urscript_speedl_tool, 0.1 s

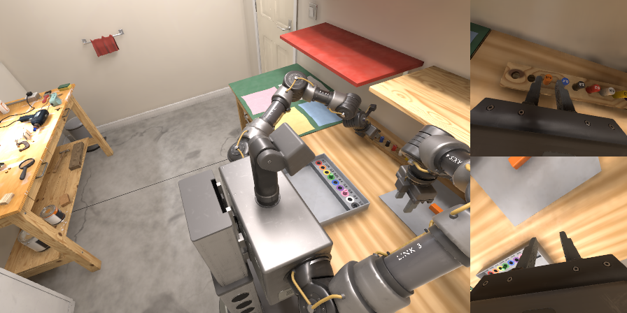R 434 713 433, 0 100 0, -1 0 -100, 44. L 543 806 873, 66 70 27, 38 0 -92, 27. Base. Camera 860, -11 70 71, 99 16 0

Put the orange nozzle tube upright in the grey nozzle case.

speedl(in_tool([0.000, 0.000, 0.000, 0.00, 0.00, 0.00]), a=5) # right
rq_move(154) # right
speedl(in_tool([0.003, -0.001, 0.066, 0.03, 0.04, -0.04]), a=5) # left
rq_move(192) # left
set_base([0.000, 0.000, 0.00])
